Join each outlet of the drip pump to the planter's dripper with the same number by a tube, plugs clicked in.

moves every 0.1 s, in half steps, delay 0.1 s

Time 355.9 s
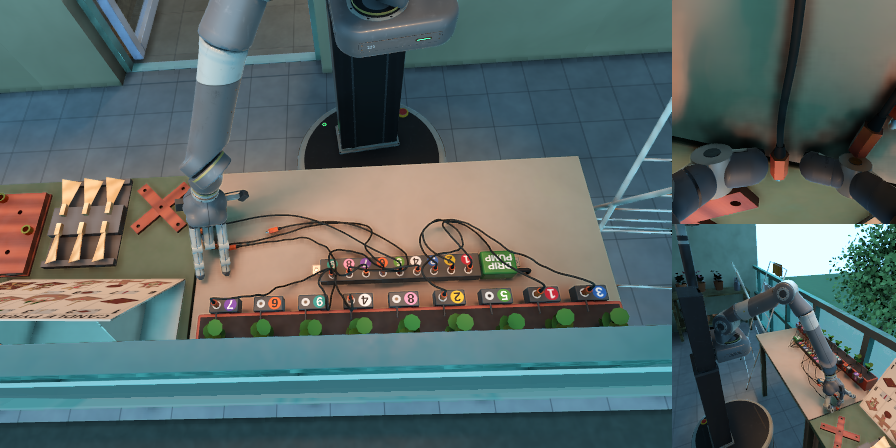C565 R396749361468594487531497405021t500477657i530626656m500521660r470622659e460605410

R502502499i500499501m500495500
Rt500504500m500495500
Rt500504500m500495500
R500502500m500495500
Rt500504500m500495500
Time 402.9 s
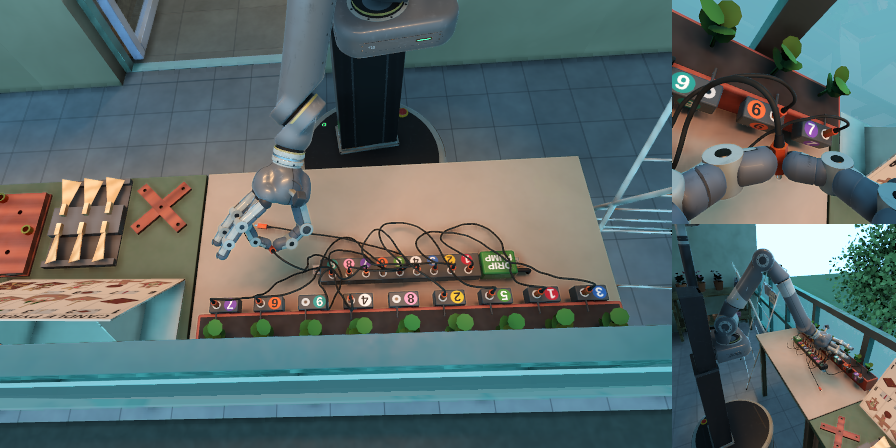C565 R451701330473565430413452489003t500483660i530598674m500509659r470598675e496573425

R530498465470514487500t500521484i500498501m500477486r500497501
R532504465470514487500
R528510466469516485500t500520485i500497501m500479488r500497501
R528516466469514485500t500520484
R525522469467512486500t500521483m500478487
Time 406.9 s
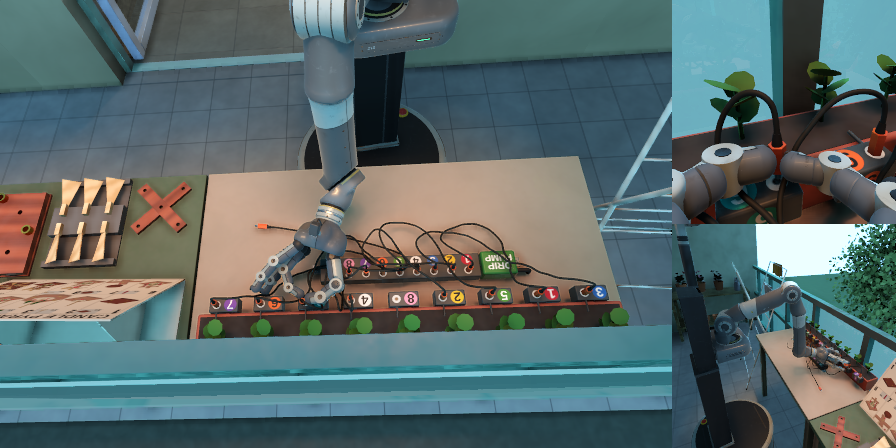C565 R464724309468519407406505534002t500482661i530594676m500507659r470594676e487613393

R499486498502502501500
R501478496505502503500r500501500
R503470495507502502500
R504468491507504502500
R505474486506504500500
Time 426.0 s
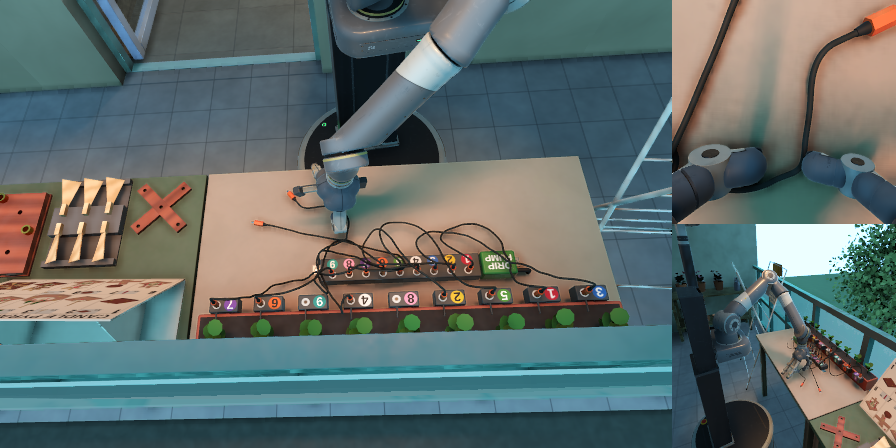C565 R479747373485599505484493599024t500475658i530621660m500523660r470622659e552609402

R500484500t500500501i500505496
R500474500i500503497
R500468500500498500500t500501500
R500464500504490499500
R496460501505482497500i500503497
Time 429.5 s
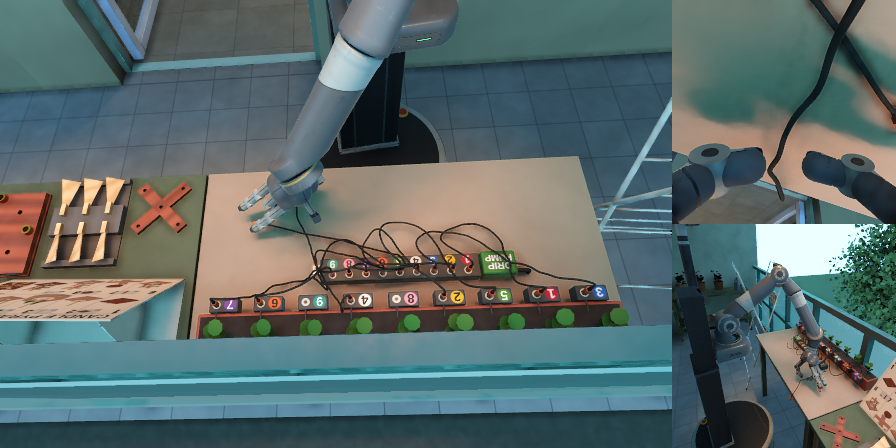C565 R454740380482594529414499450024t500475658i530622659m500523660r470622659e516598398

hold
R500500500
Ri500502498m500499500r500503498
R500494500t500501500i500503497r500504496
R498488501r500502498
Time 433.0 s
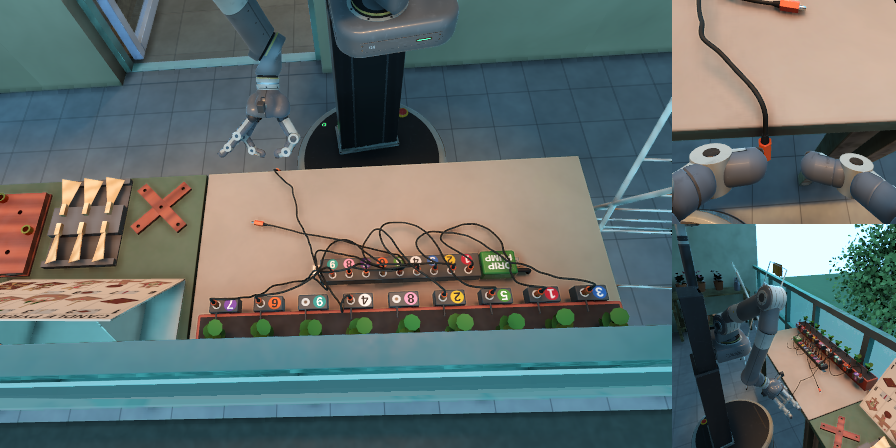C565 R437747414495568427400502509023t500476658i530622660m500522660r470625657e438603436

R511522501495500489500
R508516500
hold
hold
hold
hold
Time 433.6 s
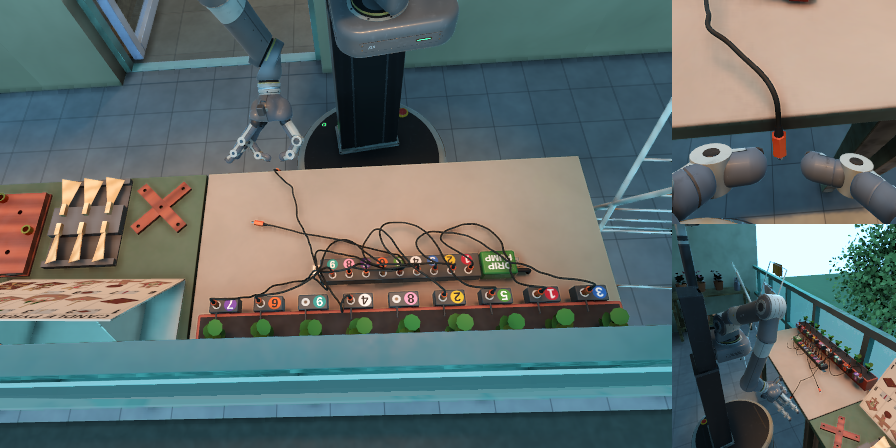C565 R439751414500566425401510509023t500476658i530622660m500522660r470625657e432611438

R501504496499500502500i500503497m500498499
R501510489497500505500t500504498i500501499m500493497r500496503
R502514483496502507500t500502499i500503497m500497499r500499500
R501514479496502509500t500505498i500500499m500493497r500495504
R501514481498502509500t500500501i500505496m500502502r500503498
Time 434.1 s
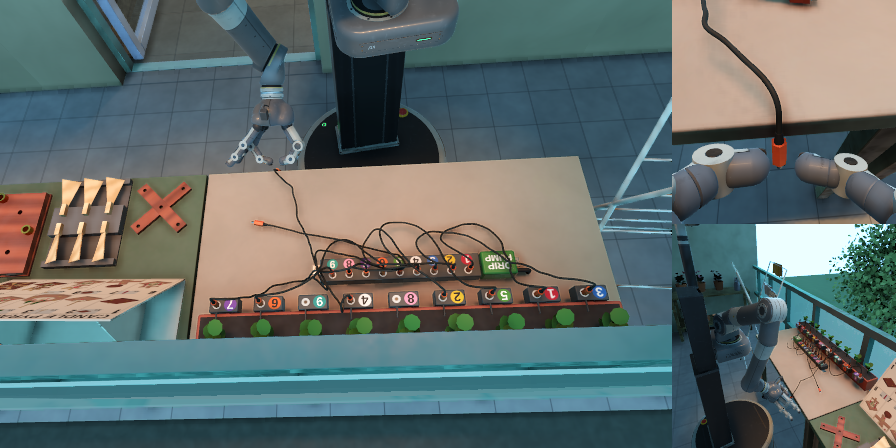C565 R439753412498564423401507509016t500478657i530621661m500518659r470622659e431614438

R500512485498502507500
R499508490i500505496m500504502
R500504494i500505496
R501502496i500502498
hold
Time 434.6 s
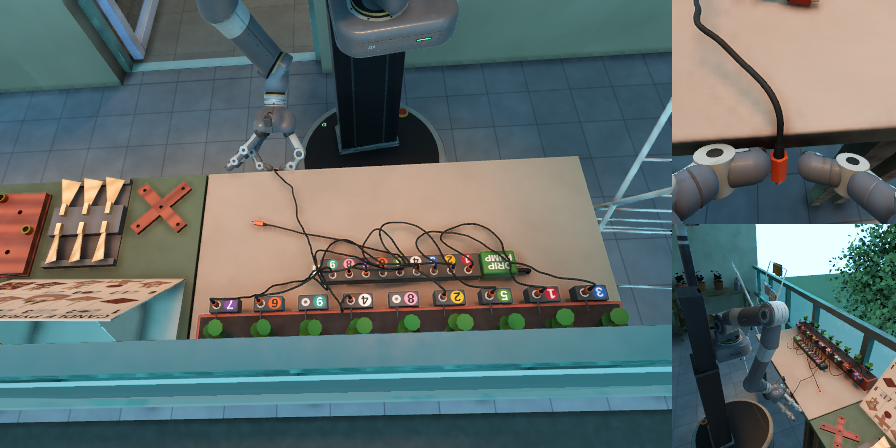C565 R439756408494563423401502510018t500478658i530624658m500520660r470625657e430617437

Ri500501499
Ri500503497
Rt500505500i500503498m500496500
Rm500495500
R500498500m500495500
Rt500504500m500495500
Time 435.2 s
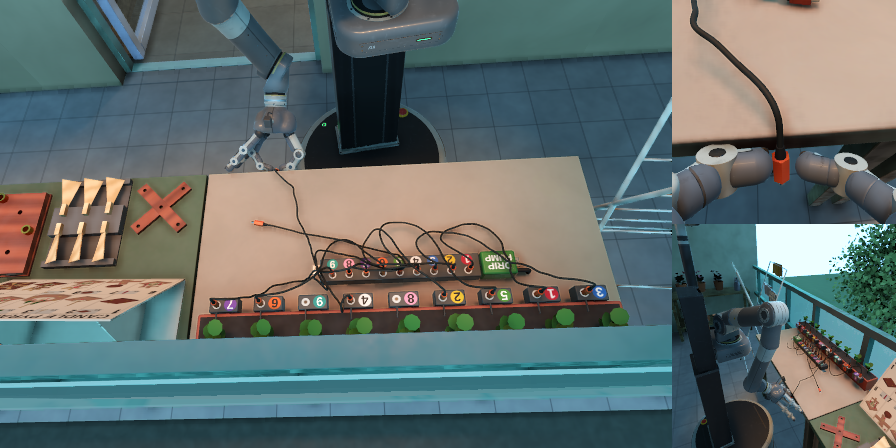C565 R439756408494563423401502510013t500481658i530623658m500517660r470625657e430617436

Rm500495500
Rt500498500m500495500
Rt500502498i500500501m500496497
Rt500508494i500495505m500486491r500496503
Rt500516491i500493506m500479485r500493506
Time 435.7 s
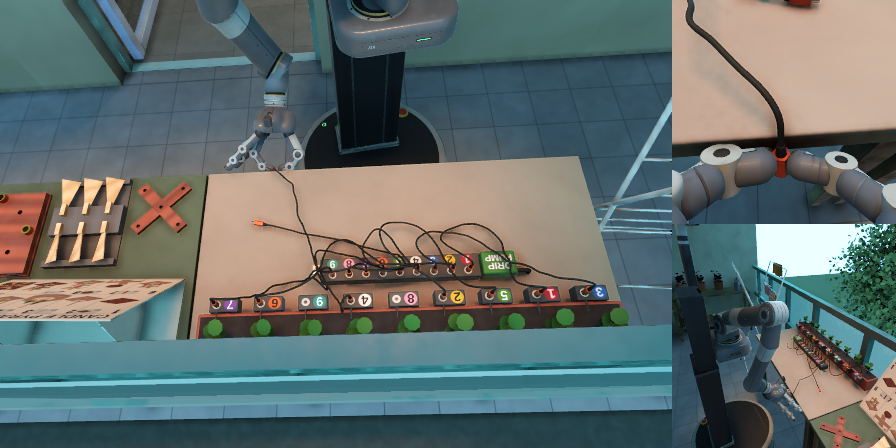C565 R439755408494563423401502510006t500482658i530625657m500512660r470625657e430617437

Rt500517489i500491508m500476483r500492506
Rt500518489i500492507m500476484r500492506
Ri500492506m500475484r500492506
Rt500518488i500492506r500492505
Ri500493505r500492505
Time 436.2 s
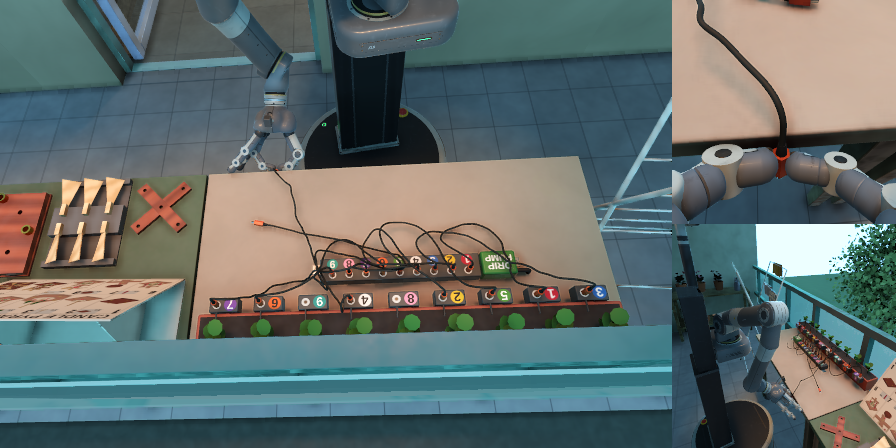C565 R439755408493563422401502510004t500483658i530616665m500511659r470614665e430617437

Rr500492505
Ri500495503r500492505
Rr500492505
R503498497i500496503r500492504
R504492499
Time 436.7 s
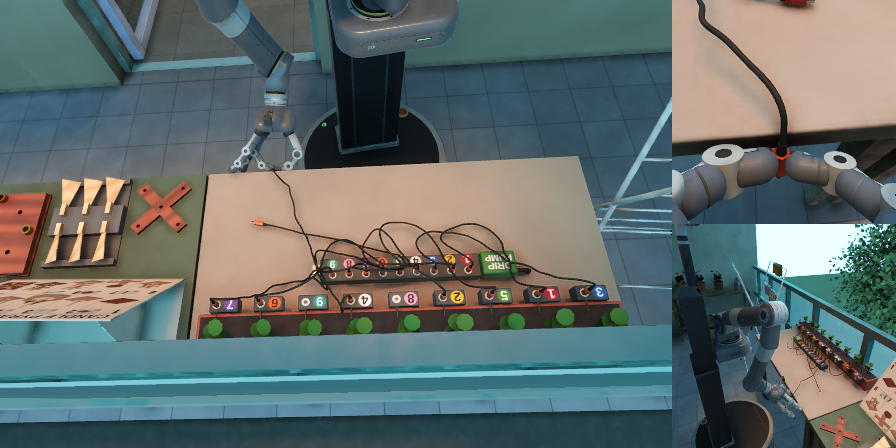C565 R438755408492563423401501512004t500483659i530611668m500511660r470602673e430617437

R502486499
R501482502r500497501
R498472501498500501500e513474503
R496460499494504502500e513470509
R495450489490508503500
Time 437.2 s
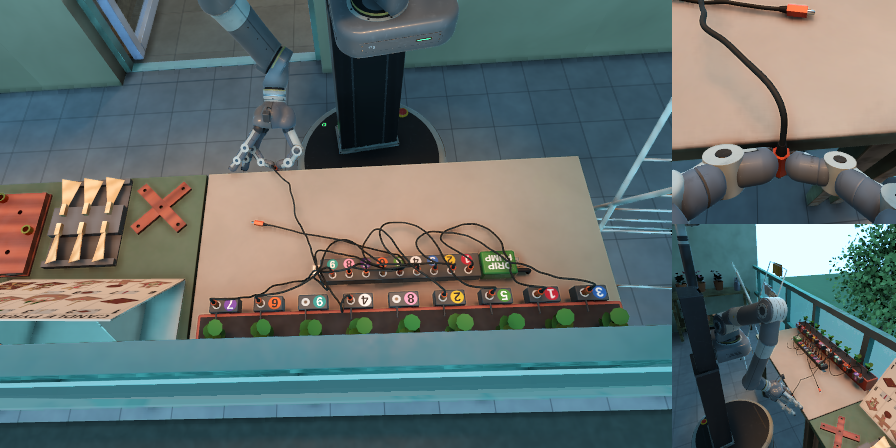C565 R439751408492562422401502511004t500483659i530608670m500511660r470595676e432613438

R494448479486512504500
R506450474486512504500
R516456473488510503500
R515466478490508503500
R507482488492504502500
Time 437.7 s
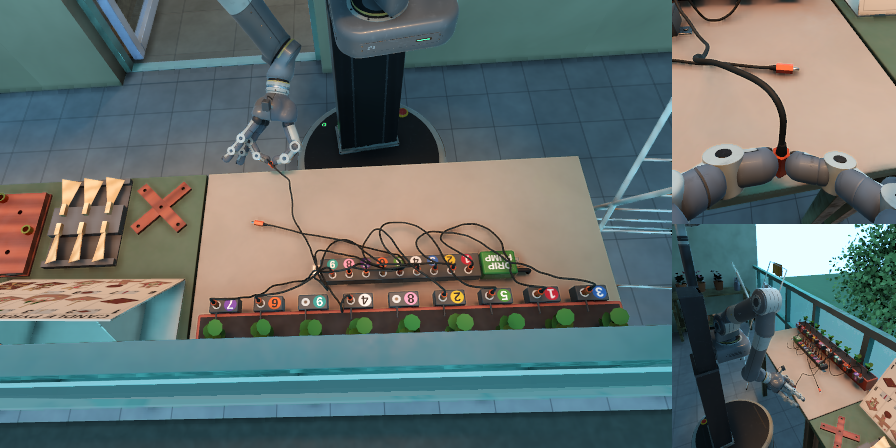C565 R439737403483554417402500520004t500483659i530608670m500511660r470595676e435604442

R503494495496502501500
hold
hold
hold
R498496492
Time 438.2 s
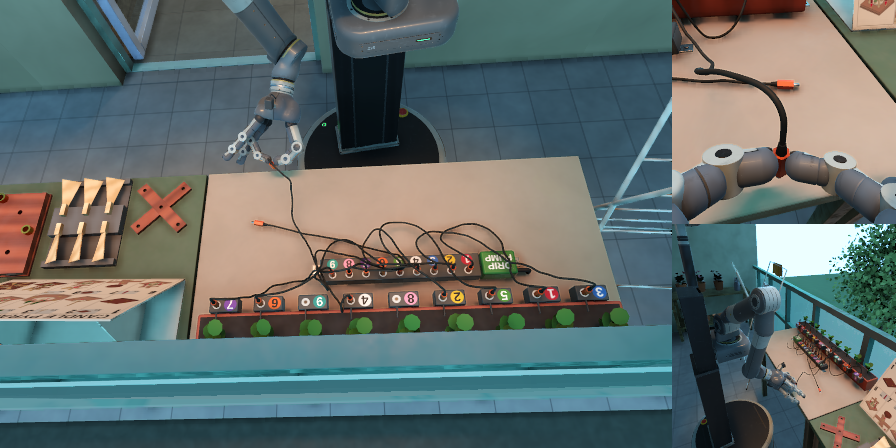C565 R440734401480551416403500523004t500483659i530608670m500511660r470595676e434603443

R497490482
R493486473
R487482466e527478483
R479480458498500501500
R472476449496502501500
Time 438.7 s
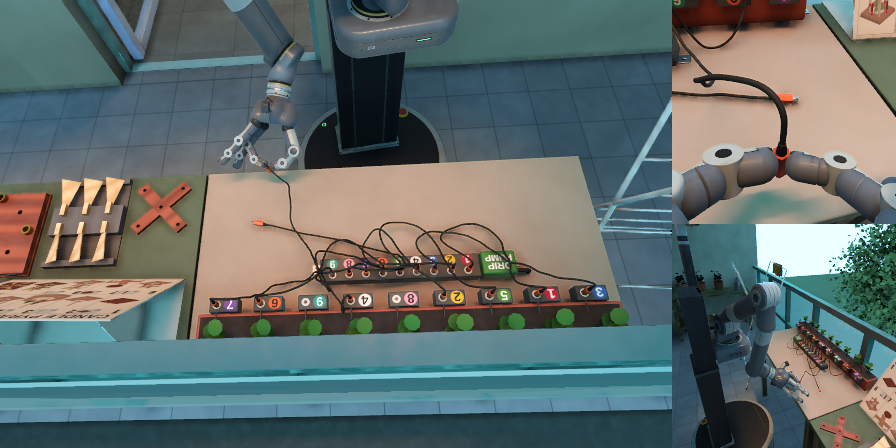C565 R438732396481551416403500523004t500483659i530608670m500511660r470595676e438599441

R466472441497502503500
R465468430497502503500
R473464420495504503500t500519487m500476485
R485458417494504502500e542472479
R504450418492504502500
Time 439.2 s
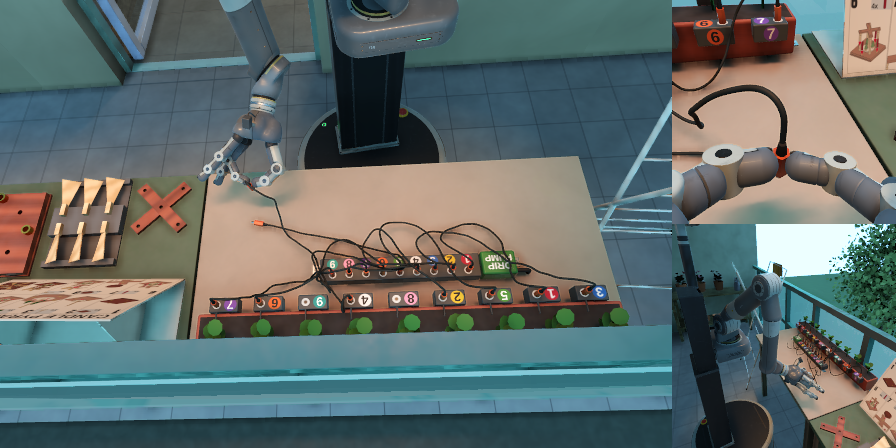C565 R430723377478547414403499525004t500484659i530608670m500511660r470595676e447592438

R523444422493504504500
R532442425493504504500
R539444428493504504500
R545448428493504504500
R552452429491504504500
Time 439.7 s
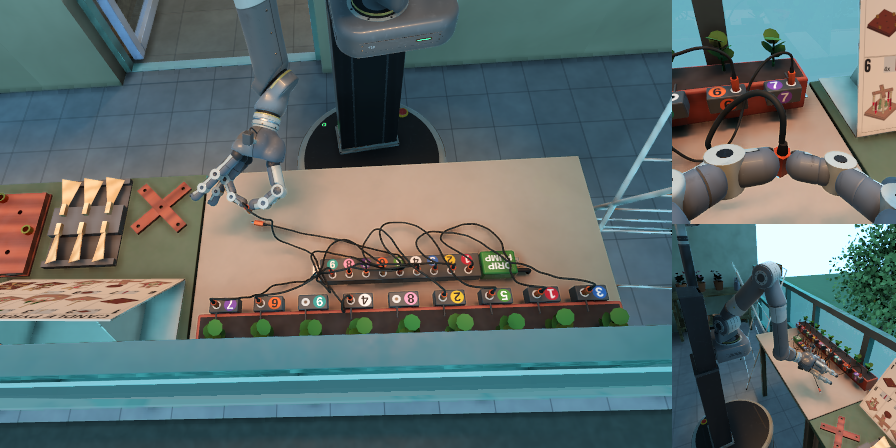C565 R435708355474541412404499528004t500484659i530608670m500512660r470595676e461583433

R561460433491504504500
R568466435491504504500
R575478439489506505500e543506458
R575488439489506505500e538520447
R563502426489506505500
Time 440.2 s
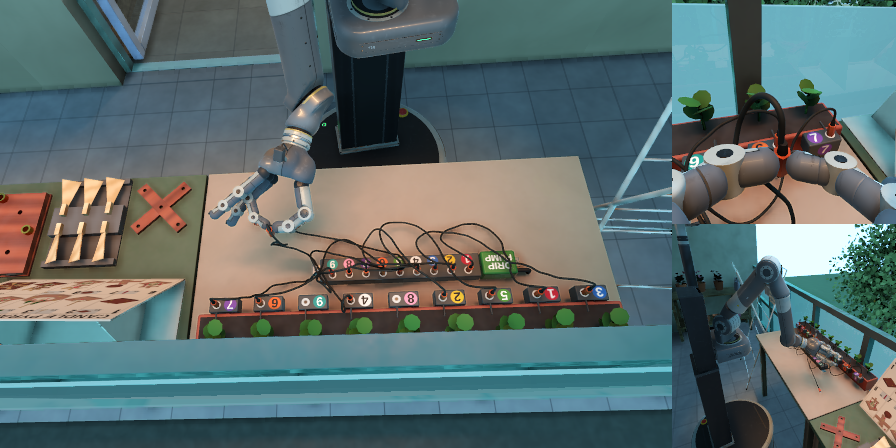C565 R453698337469532411405498532004t500484659i530608670m500512660r470595676e473581426

R544514416488504503500
R530534418490504503500
R523546428491504504500
R514554449493504504500
R507558469494502502500
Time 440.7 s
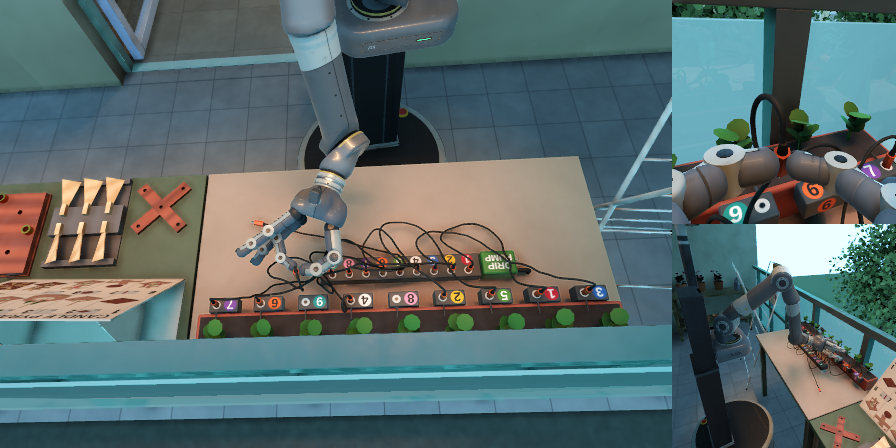C565 R465703315463522410407497537004t500484659i530608670m500512660r470595676e477595408

R500548485
R500536492498500501500
R500522494
R499518496
Rt500519488m500472481
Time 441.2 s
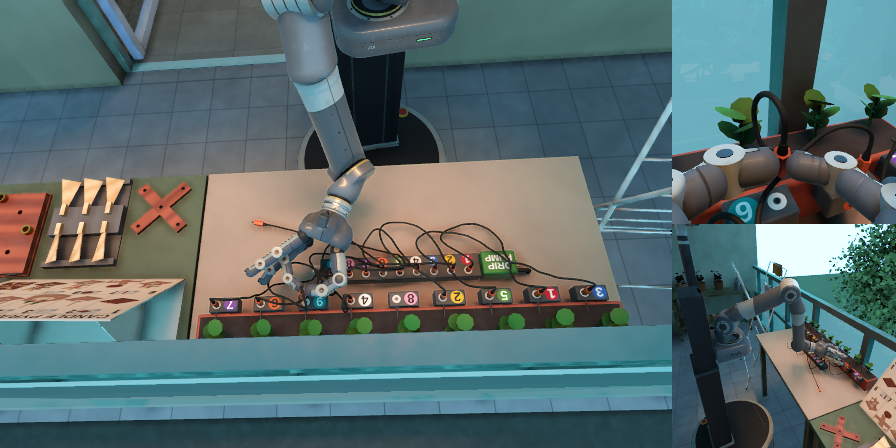C565 R466715310462519409408497538004t500484659i530608670m500512660r470595676e475608399

hold
hold
hold
hold
hold
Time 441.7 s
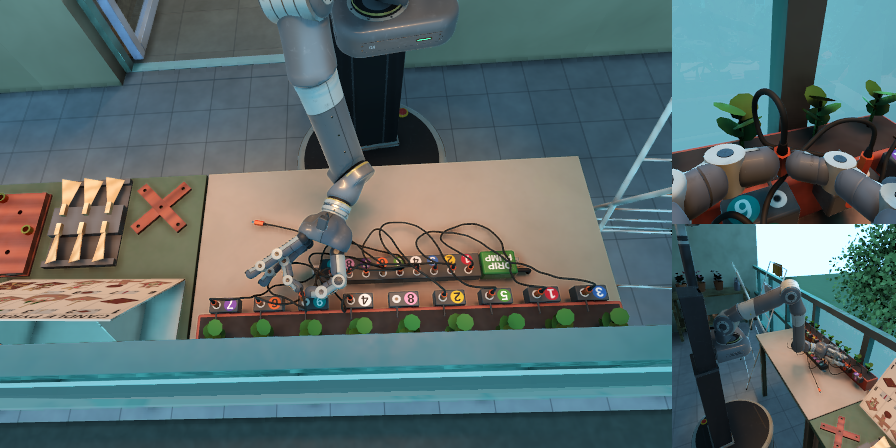C565 R466716310462519409408497538004t500484659i530608670m500511661r470595676e475609399

R503496497
R506494492504500499500
R507494488505500497500
R509498485505500497500
R508510490505500497500
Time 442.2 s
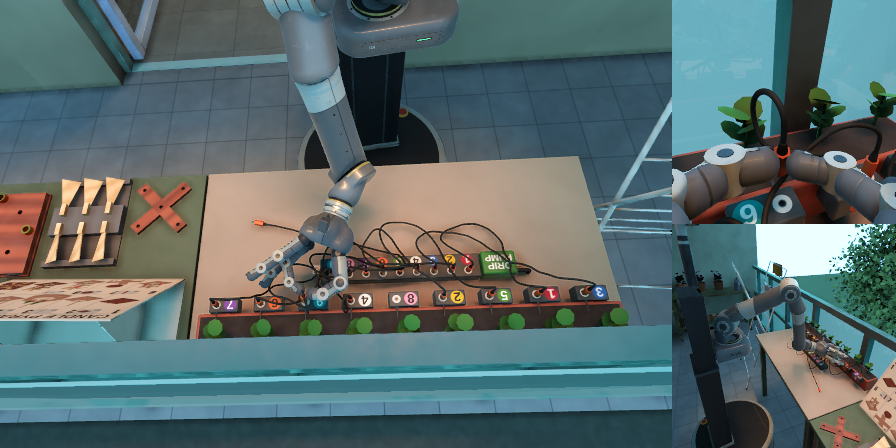C565 R467715308462522410408498538004t500484659i530608670m500511661r470595676e476607399

R505522495505500497500
R500526500
R497524505502500499500
R495516512
R491506515
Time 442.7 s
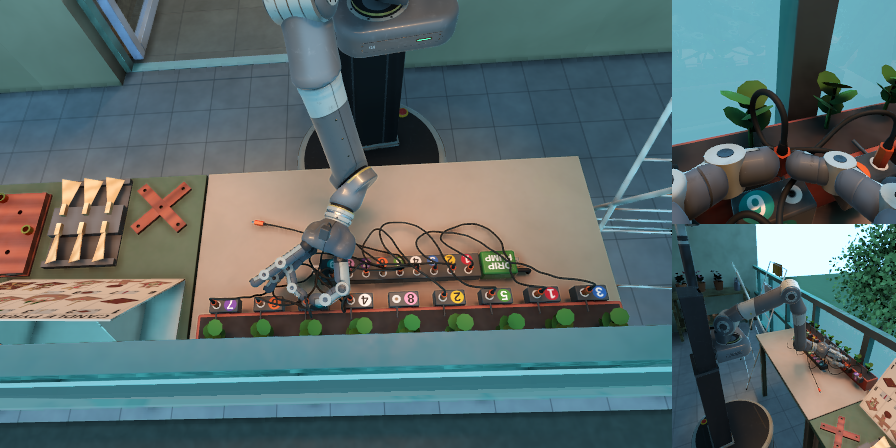C565 R467721307463526411408498538004t500484659i530608670m500511661r470595676e477610398

R493502512
R494500508
hold
hold
hold
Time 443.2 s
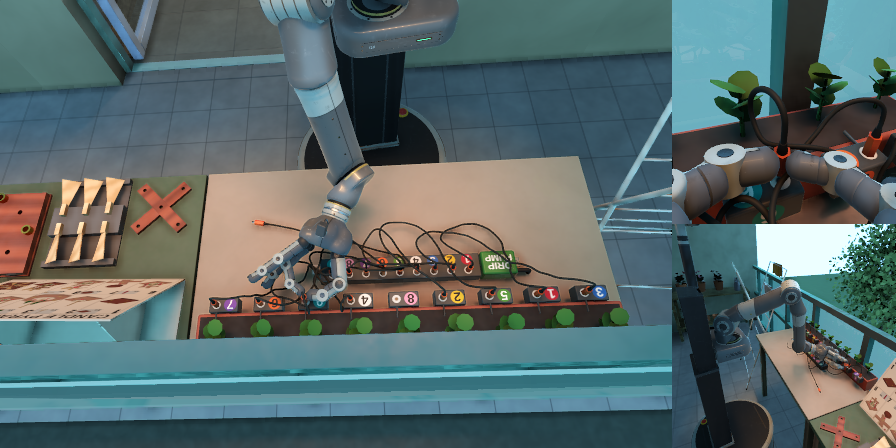C565 R466721310463526411408498538004t500484659i530608670m500511661r470595676e475610398

R501502502
R501506502
R501508502
R500506500
R498506501
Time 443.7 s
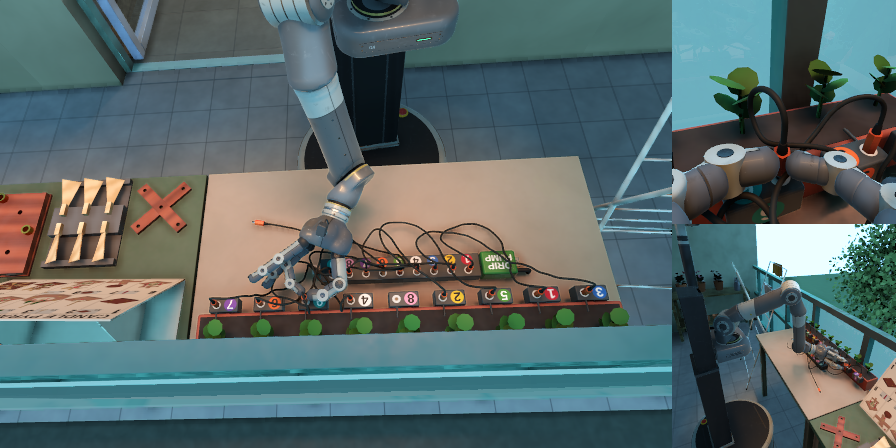C565 R466722310463526411408498538004t500484659i530608670m500511661r470595676e475611398

R498508499
R499508498
R499508498
hold
hold
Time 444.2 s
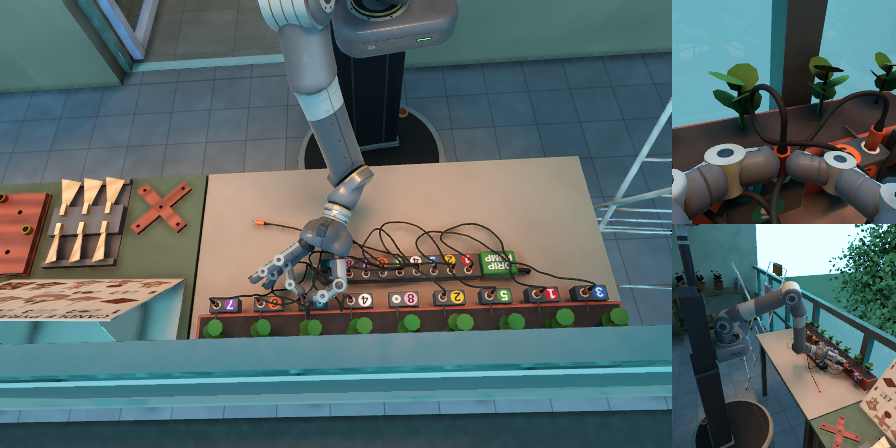C565 R466724310463526411408498538004t500484659i530608670m500511661r470595676e475612397

R498506499
hold
R498508501
R500510500
R499512498
R498514501
R499514502
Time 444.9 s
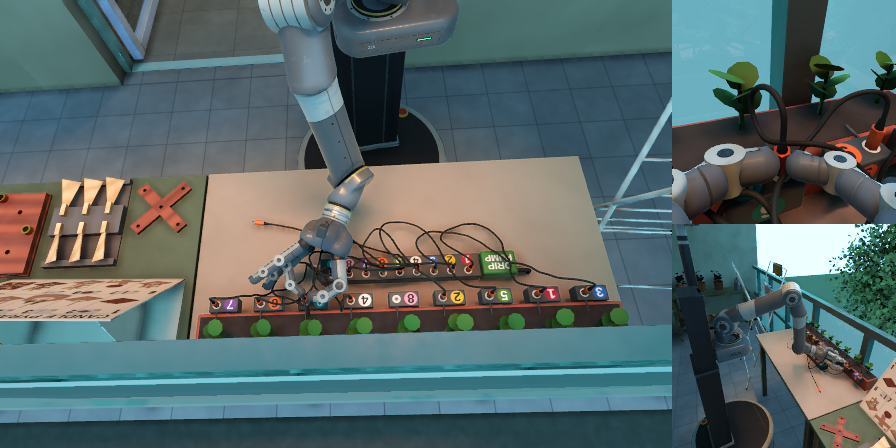C565 R466724310463526411408498538004t500484659i530608670m500511661r470595676e475613397

R499512504
hold
R501514502
hold
hold
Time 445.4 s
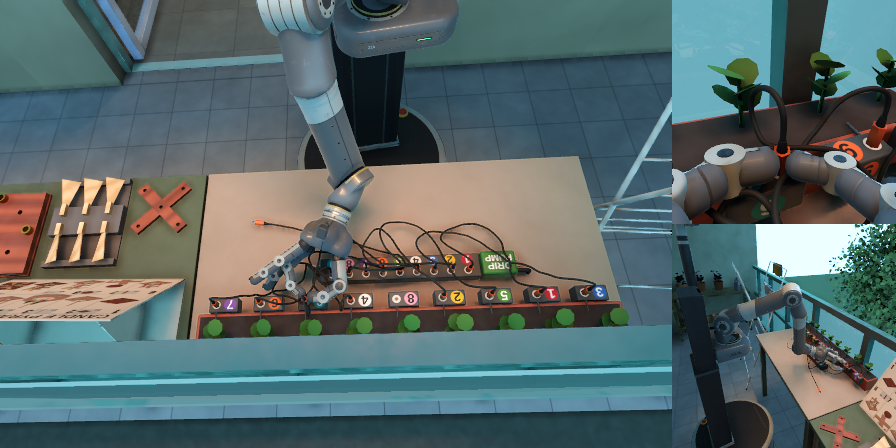C565 R466725310463525411408498538004t500484659i530608670m500511661r470595676e474614397

R501516502
R502520501
R501520502
R499518502
R497520505
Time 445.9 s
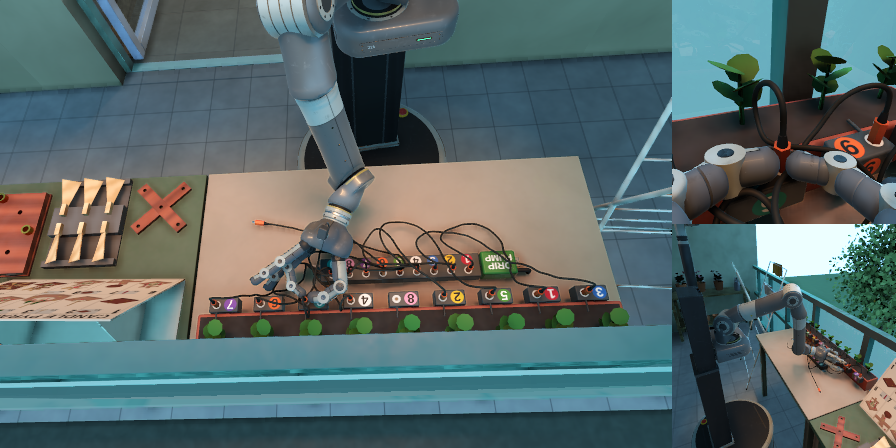C565 R466726310463525411408498538003t500484659i530608670m500511661r470595676e474615396

R500522508
R500520506
R501516502t500520486m500472480
hold
hold
